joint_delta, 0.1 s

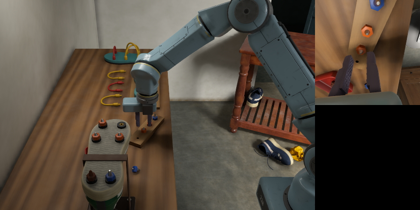R joints 51 42 30 97 -42 56 -116, 521 -274 54, 1 0 -100, -100 -4 -1, 26. Torso joints 424. Camera 491 570 681, 0 -83 -55, -100 0 1

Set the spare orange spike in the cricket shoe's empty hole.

R494512494504497482513500
